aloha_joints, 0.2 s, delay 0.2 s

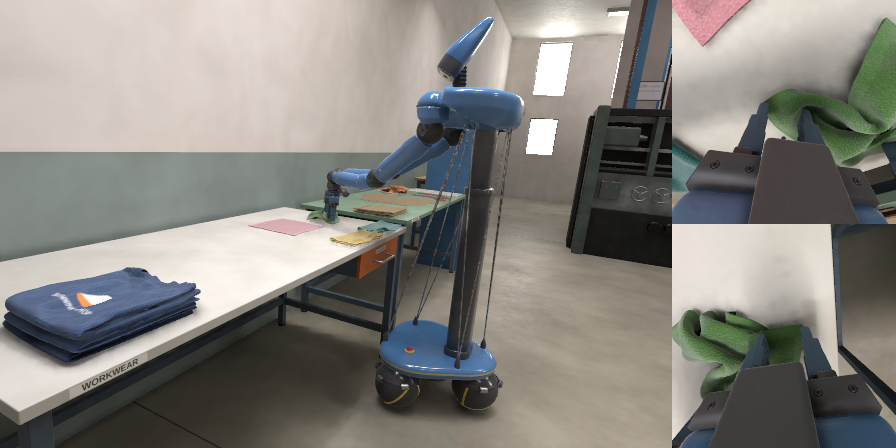R joints -6 49 38 -2 -74 7, 744 -148 842, 24 0 -97, -1 -100 0, 44. L joints -21 45 46 0 -91 66, 641 2 833, 0 0 -100, 70 -71 0, 42. Torso joints 655. Base. Camera -421 1990 1266, 45 -87 -20, -88 -47 7
[-0.364, 0.783, 0.807, -0.001, -1.590, 1.145, 0.44, -0.112, 0.857, 0.671, -0.032, -1.290, 0.126, 0.47, 0.655, 0.000, 0.000, 0.000]

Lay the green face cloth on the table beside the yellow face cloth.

[-0.364, 0.807, 0.694, 0.000, -1.503, 1.144, 0.44, -0.112, 0.980, 0.337, -0.035, -1.091, 0.133, 0.47, 0.655, 0.000, 0.000, 0.000]
